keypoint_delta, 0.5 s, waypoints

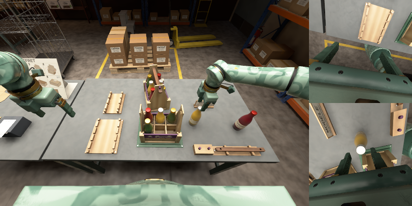R 251 495 383, 0 100 0, -1 0 -100, 52. L -381 384 252, 0 100 0, 100 0 0, 110. Base. Head 0 52. Camera 694, 0 78 62, 100 0 0

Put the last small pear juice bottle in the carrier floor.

R502534499500500499500500499 L501500502501500499501500499 B499500500
